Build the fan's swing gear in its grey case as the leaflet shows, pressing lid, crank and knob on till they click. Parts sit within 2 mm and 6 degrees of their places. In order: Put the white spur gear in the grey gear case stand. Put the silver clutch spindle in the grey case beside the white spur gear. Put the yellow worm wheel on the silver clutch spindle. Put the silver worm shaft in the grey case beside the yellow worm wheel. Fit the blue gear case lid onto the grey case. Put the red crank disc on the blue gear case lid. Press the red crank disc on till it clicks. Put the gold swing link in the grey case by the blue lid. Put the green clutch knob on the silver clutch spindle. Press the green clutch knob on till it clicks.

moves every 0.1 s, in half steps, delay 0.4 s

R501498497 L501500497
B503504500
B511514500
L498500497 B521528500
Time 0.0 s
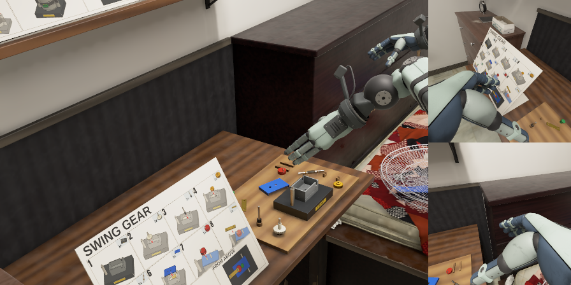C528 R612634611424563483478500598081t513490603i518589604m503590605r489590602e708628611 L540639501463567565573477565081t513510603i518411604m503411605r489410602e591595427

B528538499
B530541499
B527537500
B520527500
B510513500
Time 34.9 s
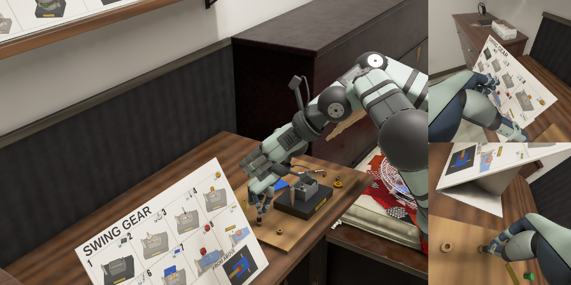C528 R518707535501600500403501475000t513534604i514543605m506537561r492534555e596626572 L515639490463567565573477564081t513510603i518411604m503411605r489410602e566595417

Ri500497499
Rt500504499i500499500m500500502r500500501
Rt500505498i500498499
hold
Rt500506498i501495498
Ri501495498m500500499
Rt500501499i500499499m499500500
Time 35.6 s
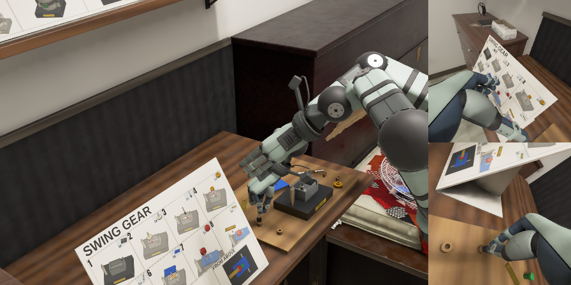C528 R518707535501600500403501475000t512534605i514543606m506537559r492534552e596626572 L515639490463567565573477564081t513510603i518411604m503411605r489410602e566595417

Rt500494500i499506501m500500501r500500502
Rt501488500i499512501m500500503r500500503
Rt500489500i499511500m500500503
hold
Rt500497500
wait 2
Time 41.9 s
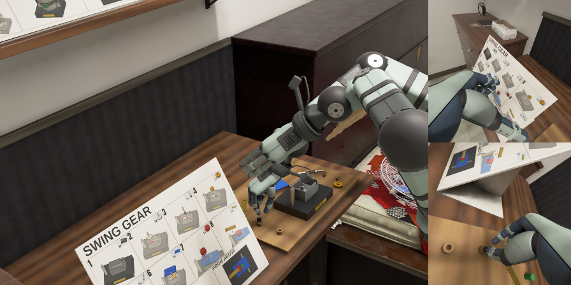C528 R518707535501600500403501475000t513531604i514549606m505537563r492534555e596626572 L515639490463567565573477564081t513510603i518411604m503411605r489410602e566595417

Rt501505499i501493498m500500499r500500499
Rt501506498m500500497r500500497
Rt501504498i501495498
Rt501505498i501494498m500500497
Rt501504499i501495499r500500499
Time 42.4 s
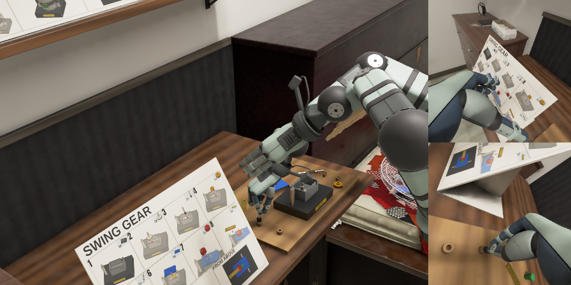C528 R518707535501600500403501475000t512534605i514544606m505537562r492534555e596626572 L515639490463567565573477564081t513510603i518411604m503411605r489410602e566595417

Rt500499500i500501500m500500501r500500501
R503496501t500493500i499508500m500500503r500500502
Rt500490500i498512500r500500503
Rm500500502
hold
Rt500498500i500503500
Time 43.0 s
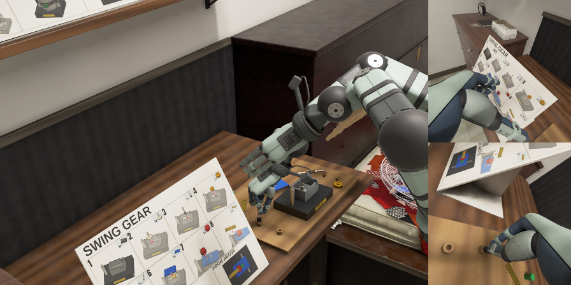C528 R518707535501600500403501475000t512533605i514543605m505537560r492534553e596626572 L515639490463567565573477564081t513510603i518411604m503411605r489410602e566595417

hold
hold
hold
R503492501
R503482501
R503472501
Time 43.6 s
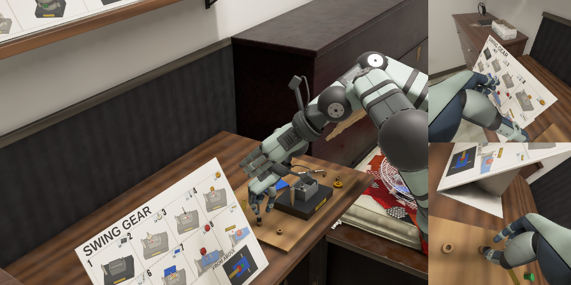C528 R518707535501600500403501475009t513524605i513554605m505537562r492534555e596626572 L515639490463567565573477564081t513510603i518411604m503411605r489410602e566595417

R503464501
R503468501
R503480501
hold
hold
hold
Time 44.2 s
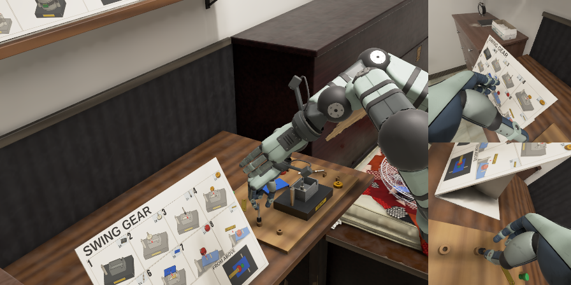C528 R518701535501600500403501475009t513524605i513554605m505537562r492534555e598622572 L515639490463567565573477564081t513510603i518411604m503411605r489410602e566595417

R500502509491508500500
R498502517481516499500
R497502523476522498500
R497502523476522498500
R498504522476522498500
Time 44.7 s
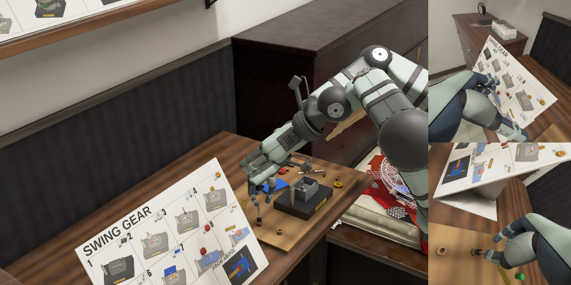C528 R518700535501600498403500477009t513524605i513554605m505537562r492534555e598622573 L515639490463567565573477564081t513510603i518411604m503411605r489410602e566595417

R497504520478520498500
R497508515483516498500
R498512508487510498500
R502518499493506499500
R502520495
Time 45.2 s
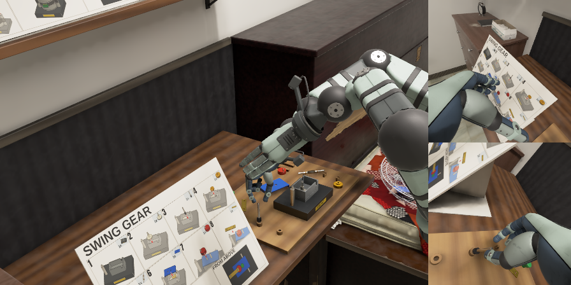C528 R517701540501597477400500496009t513524605i513554605m505537562r492534555e600627580 L515639490463567565573477564081t513510603i518411604m503411605r489410602e566595417

R503520494
R503518494
R503510496
R502504499
hold
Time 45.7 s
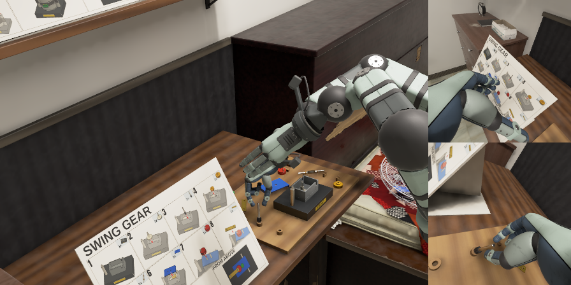C528 R516706540500596471400500502009t513524605i513554605m505537562r492534555e600631582 L515639490463567565573477564081t513510603i518411604m503411605r489410602e566595417

hold
hold
R503498498
hold
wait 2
Rt500504500i500497500
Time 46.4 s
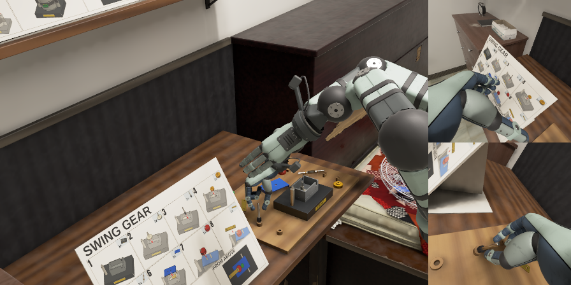C528 R516707539500596471400500501009t513524605i513554605m505537562r492534555e599632581 L515639490463567565573477564081t513510603i518411604m503411605r489410602e566595417

Rt500506500i500495500
hold
Rt500505500i500495500
Rt500505500i501495500
Rt500505500i501495500
Rt500505500i501494500
Rt500504498i500495498
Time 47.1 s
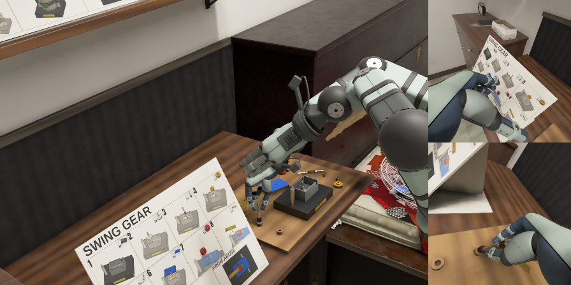C528 R516707539500596471400500501001t513530605i513550606m505537562r492534555e599632581 L515639490463567565573477564081t513510603i518411604m503411605r489410602e566595417

Rt501505497i501493497m500500497r500500498
Rt501506497i501494497
Ri501495498r500500498
Rm500500497r500500498
hold
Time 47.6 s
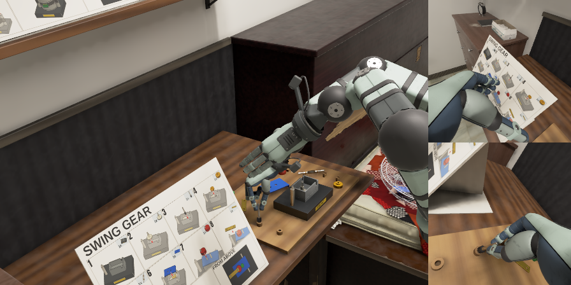C528 R516707539500596471400500501000t513532605i514546606m505537562r492534555e599632581 L515639490463567565573477564081t513510603i518411604m503411605r489410602e566595417

Rm500500497r500500498
hold
R501496502
R502492503m500500499r500501498
R502486503
R503480505
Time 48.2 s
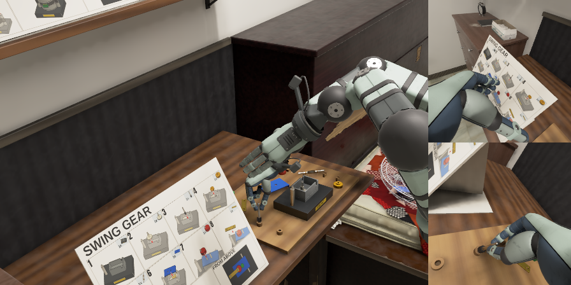C528 R516707539500596471400500501000t513532604i514546605m505537557r492534551e599632581 L515639490463567565573477564081t513510603i518411604m503411605r489410602e566595417

R510472510501498502500
R525464516505498502500e522480515
R542454522509496500500
R556442530512494500500
R566436539514494501500
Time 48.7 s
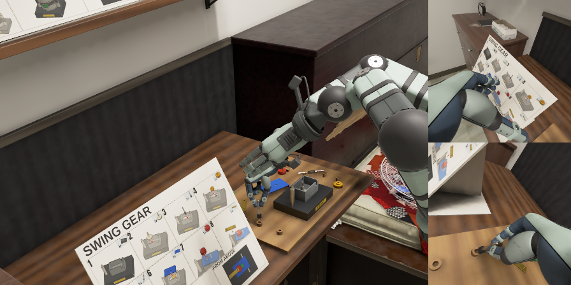C528 R517703540500596472400500501000t513532604i514546605m505537556r492535549e601630582 L515639490463567565573477564081t513510603i518411604m503411605r489410602e566595417

R572436542514494501500
R575440543514494501500
R578448545514492501500
R579470547514492501500
R578500545514494501500e568500535
